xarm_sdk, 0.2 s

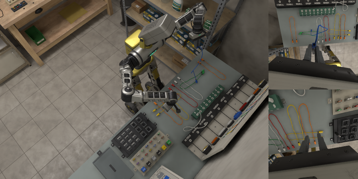R 470 -210 1028, 0 0 -100, 0 -100 0, 28. L 339 216 1250, 28 -8 -96, -31 -95 -1, 12. Base. Camera 726 -736 2469, -34 29 -89, 71 70 -5
right.set_servo_cartesian([470.3, -210.3, 1028.0, -180.0, -0.1, 0.0])
right.set_gripper_position(214)
left.set_servo_cartesian([339.4, 216.1, 1249.7, -179.7, -16.8, -17.9])
left.set_gripper_position(90)
base.move(0.0, 0.0, 0.0)

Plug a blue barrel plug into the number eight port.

right.set_servo_cartesian([470.5, -210.6, 1027.7, -180.0, -0.1, 0.0])
left.set_servo_cartesian([348.5, 212.9, 1177.9, -180.1, -13.2, -13.3])
left.set_gripper_position(0)
